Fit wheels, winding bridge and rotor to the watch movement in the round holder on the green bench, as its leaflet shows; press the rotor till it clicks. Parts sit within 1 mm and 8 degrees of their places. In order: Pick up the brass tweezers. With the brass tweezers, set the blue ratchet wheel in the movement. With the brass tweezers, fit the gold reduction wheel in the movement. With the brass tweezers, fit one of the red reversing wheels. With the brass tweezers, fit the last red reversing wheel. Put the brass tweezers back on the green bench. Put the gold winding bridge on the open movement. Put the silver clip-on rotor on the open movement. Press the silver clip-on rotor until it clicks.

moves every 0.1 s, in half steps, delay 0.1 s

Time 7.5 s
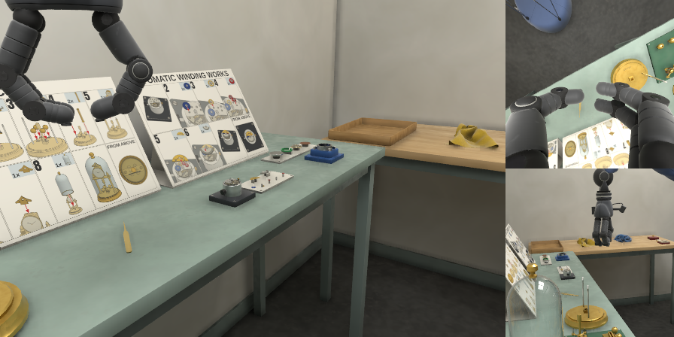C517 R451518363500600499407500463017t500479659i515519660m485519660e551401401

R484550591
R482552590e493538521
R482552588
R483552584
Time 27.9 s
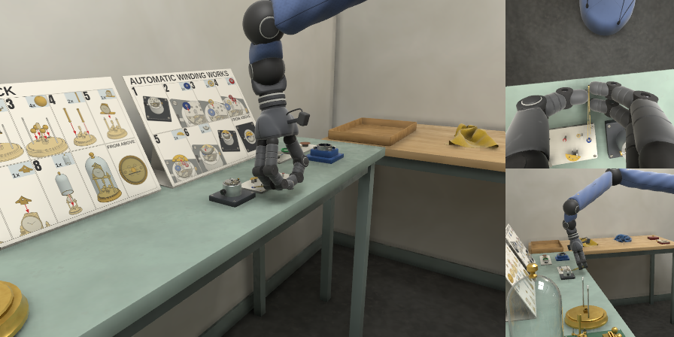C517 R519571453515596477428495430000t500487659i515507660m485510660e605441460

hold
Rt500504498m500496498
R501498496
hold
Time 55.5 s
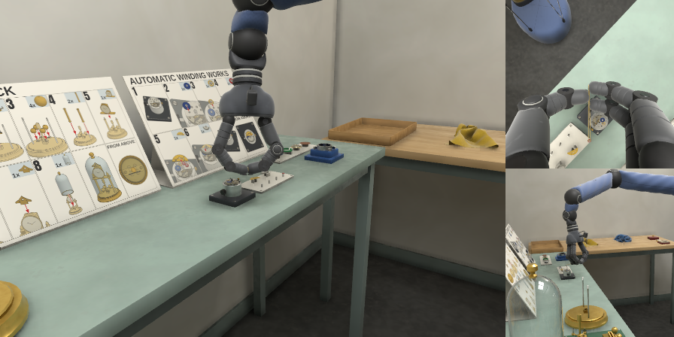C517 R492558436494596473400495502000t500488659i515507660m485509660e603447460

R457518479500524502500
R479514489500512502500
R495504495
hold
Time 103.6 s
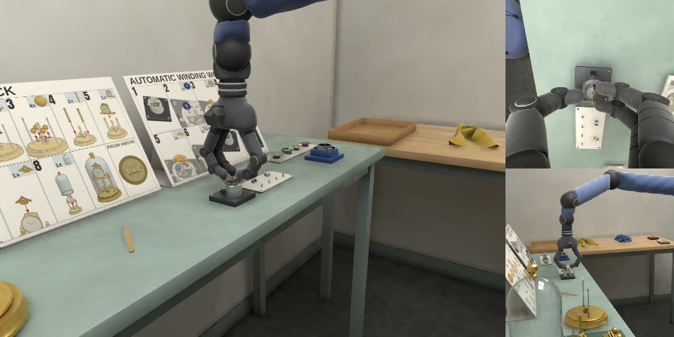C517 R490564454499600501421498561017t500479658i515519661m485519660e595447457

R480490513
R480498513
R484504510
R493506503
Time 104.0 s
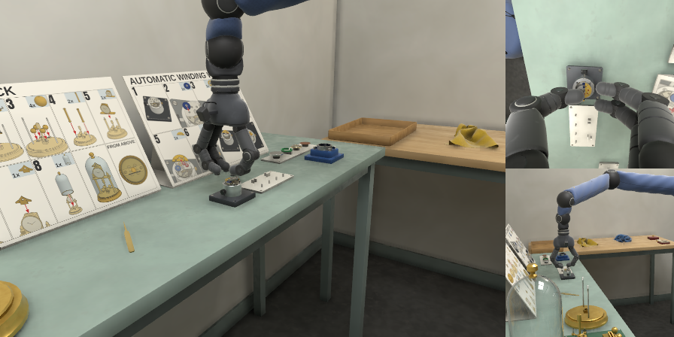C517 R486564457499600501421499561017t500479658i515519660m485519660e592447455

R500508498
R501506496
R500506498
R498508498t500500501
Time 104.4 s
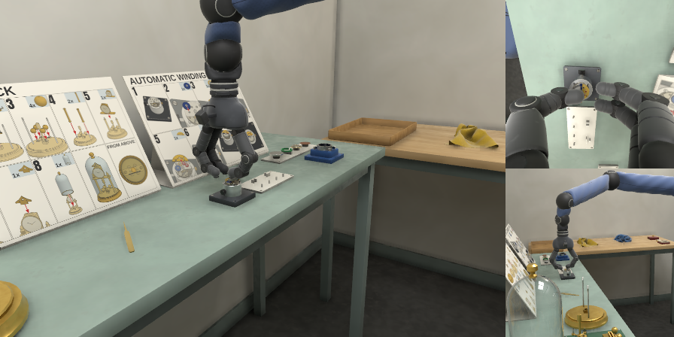C517 R485565458499600501421499561016t500480658i515519660m485519660e591448455

R498510498
R500512498
R500514498t500500502
R498514498t500500503
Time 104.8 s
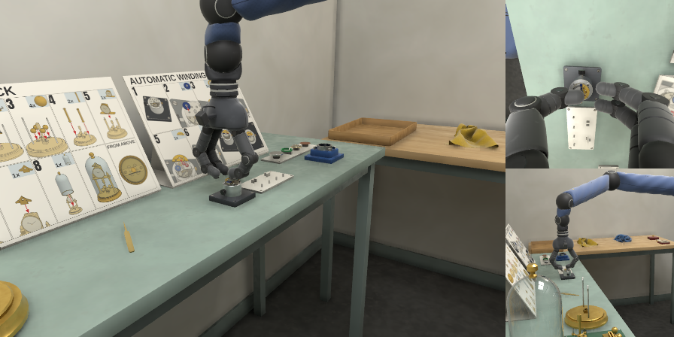C517 R485566458499600501421499561016t500480656i515519660m485519660e591449455

R498514498t500500504
hold
Rt500499505
Rt500499505
Rt500499505
Rt500499505
Rt500499506
R493506503t500488506i500509500m500509500
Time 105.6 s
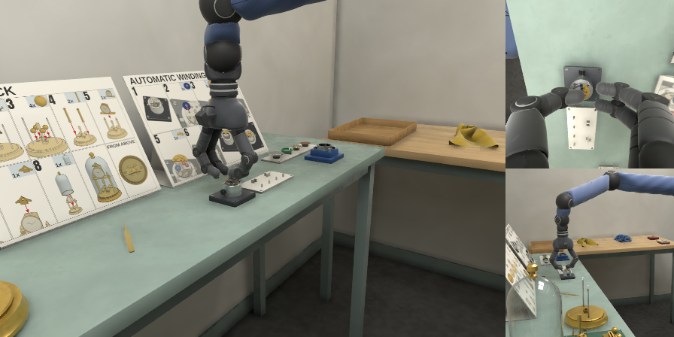C517 R485565458499600500420499561016t500481657i515519660m485519660e590449454

R484490510t500478505i500516500m500516500e485492492
R488464514t500476504e488462488
R508432513t500480502e507432491
R535410509t500496498e538432504
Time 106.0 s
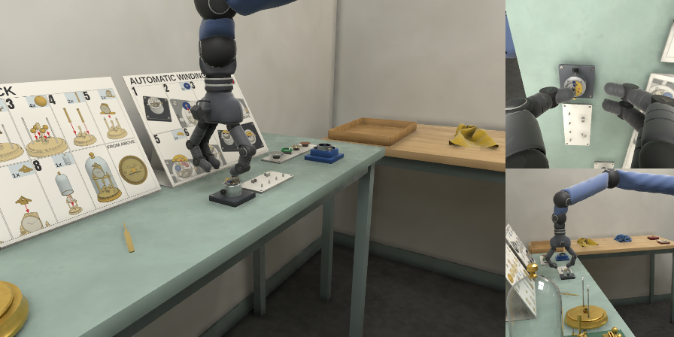C517 R483561461500600500420499561051t500459663i515533660m485533660e588445453

R558408503t500506497e559440513
R565422500t500508497e558434507
R557436501e546438501
R537456498
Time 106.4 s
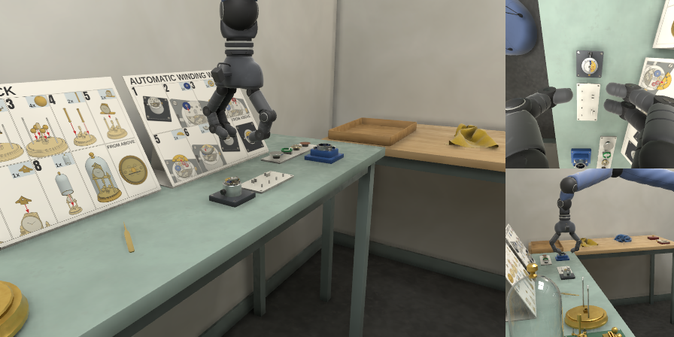C517 R495543462498600501421498561050t500462659i515534660m485535660e600429454

R517478496
Rt500501500
hold
hold
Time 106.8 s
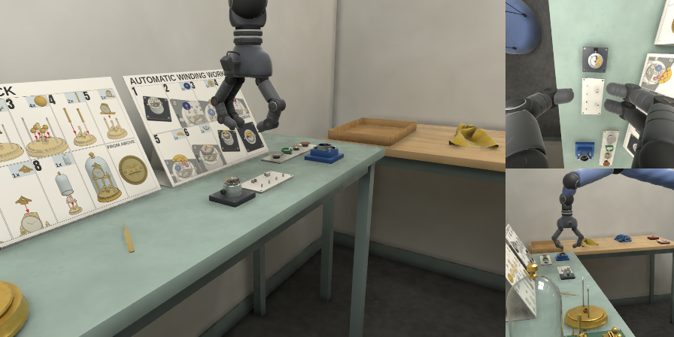C517 R498540462499600501421498561048t500464659i515534660m485535660e605424455

hold
hold
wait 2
R489512494t500508500i500492500m500491500
R479528491t500511500i500488500m500488500
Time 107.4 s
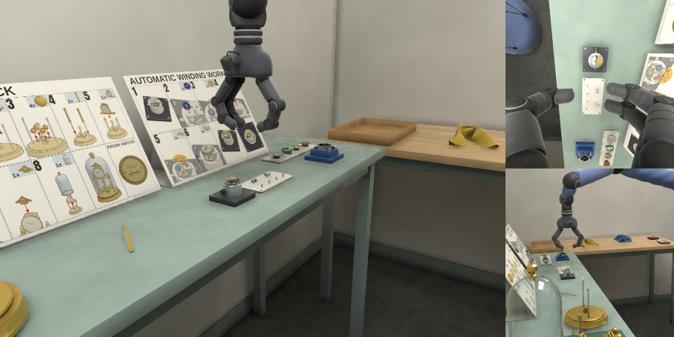C517 R498540462499600501421499561048t500464659i515534660m485535660e605424455

R472542488t500510500i500488500m500488500
R468546487t500501499i500499499m500500499
R468548487t500504497i500497498m500497498
R467546489t500501500i500495500m500495500e457530489
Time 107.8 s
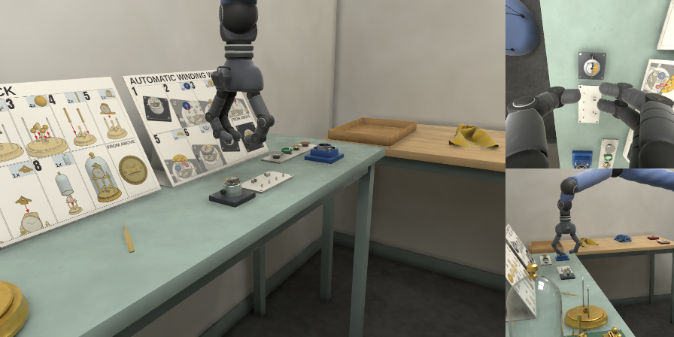C517 R493548460499600501421499561027t500474659i515523660m485524660e598430454

R470546487t500502501i500496501m500496501e459532490
R474544488t500503501i500496501m500496501e465536493
R483540491t500504500
R492532497t500500499i500499499
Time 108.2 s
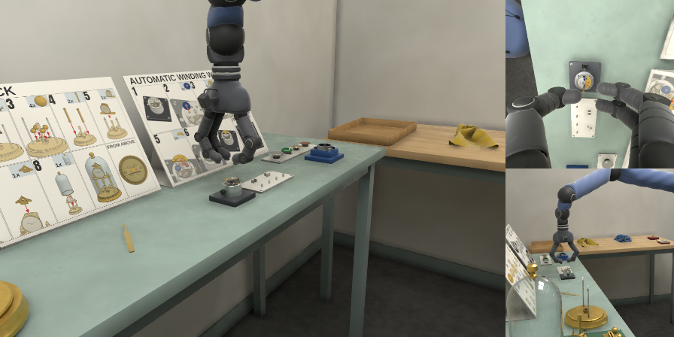C517 R486558458499600501421499561021t500476658i515520660m485520660e591436452

R500522498t500505498i500494498m500495498
R503516496t500502500i500499500m500499500
R501510496t500502500i500498500m500498500
R499508496t500499501i500503501m500502501
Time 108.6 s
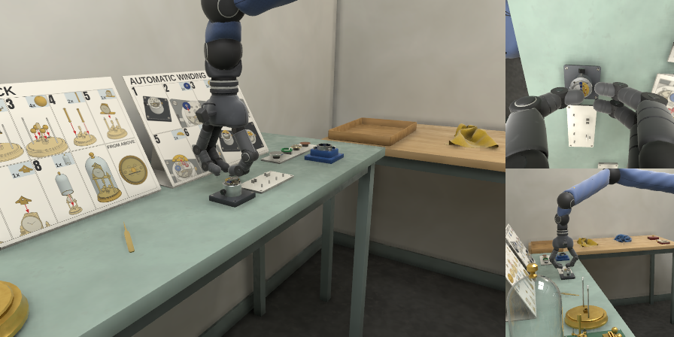C517 R485564458499600501421499561013t500481657i515516659m485516659e589440452

R498508498
R500510498t500499502
R500512498
R500516498t500498503
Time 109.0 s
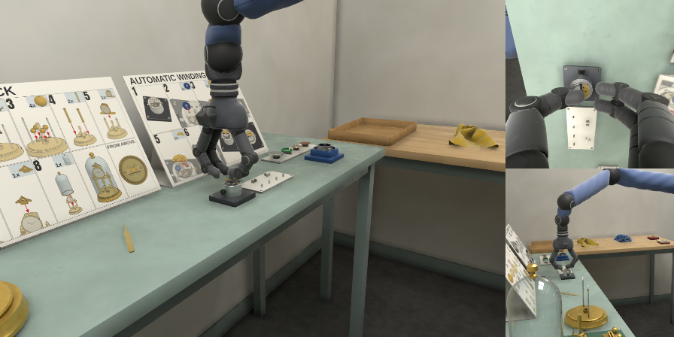C517 R485566458499600501421499561014t500481656i515518660m485518660e589441452

R498518498t500498504
R498520498t500497505
Rt500497506
Rt500497507
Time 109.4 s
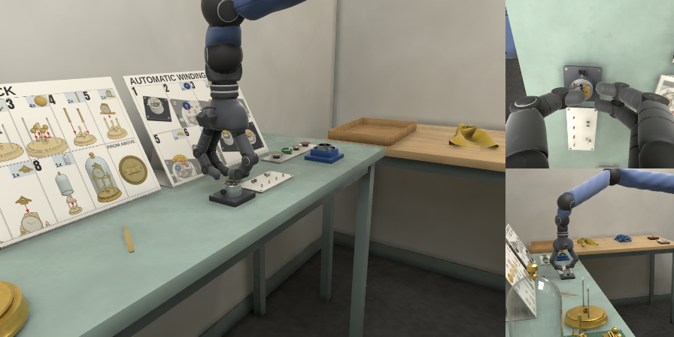C517 R486566458499600500421499561014t500481655i515519660m485518660e589441452

Rt500496507
Rt500496508
hold
Rt500495508
Rt500495508
Rt500495508
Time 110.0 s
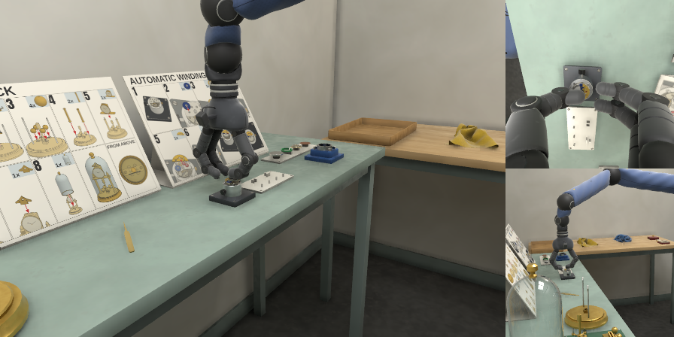C517 R485566458499600500421499561015t500481657i515519660m485518660e588441452

R498518498t500489508i500505500m500506500
R498500498t500478508i500514500m500514500
R500478498t500472508i500515500m500515500e504484499
R506444503t500471506
R510414512t500482502
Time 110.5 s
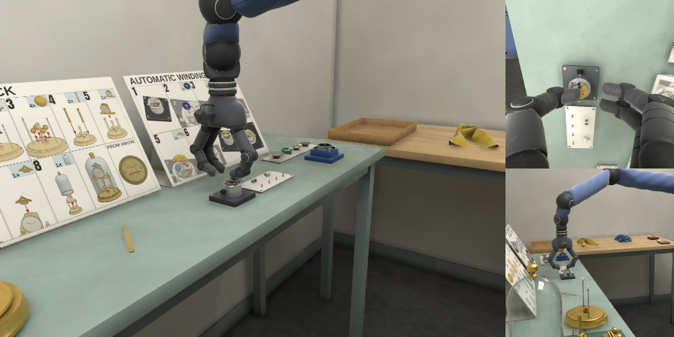C517 R485564459499600500421499561040t500467662i515530660m485529660e588440452

R516400527t500503497
R519408537t500511495e515452494
R514422539t500512495
R509438532
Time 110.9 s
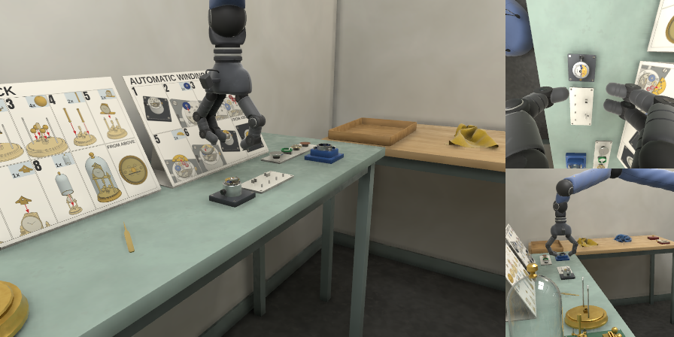C517 R488546464498600501421498561054t500457662i515534660m485534660e594429452

R505464517t500503499
hold
Rt500501500
Rt500500499
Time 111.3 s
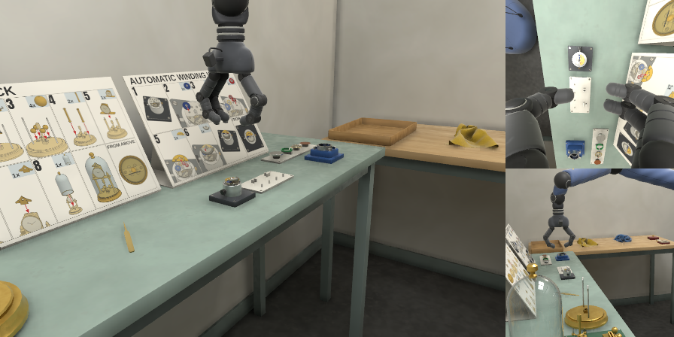C517 R489538469499600501421498561048t500464659i515535660m485534660e596424451

hold
hold
hold
hold
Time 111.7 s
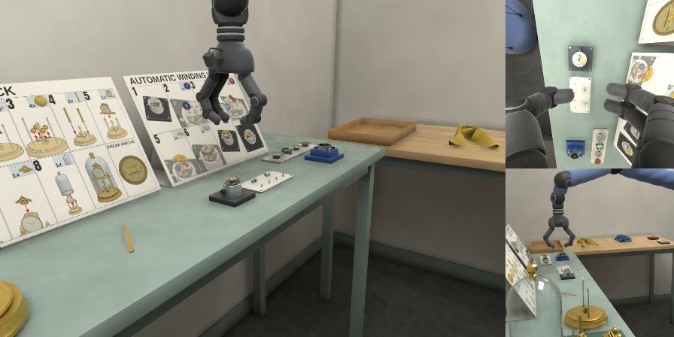C517 R489538469499600501421498561048t500464658i515535660m485534660e596424451

hold
hold
hold
hold
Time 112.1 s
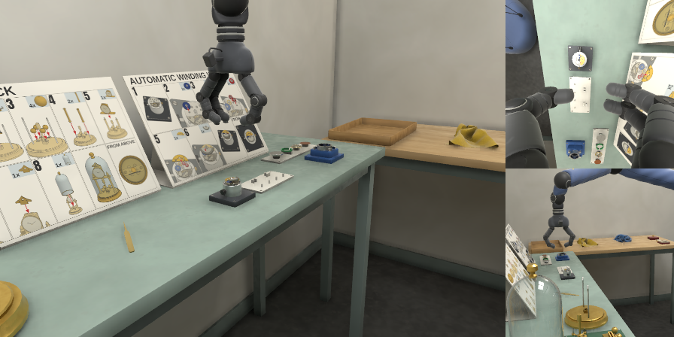C517 R489538469499600501421498561048t500464658i515535660m485534660e596424451

done
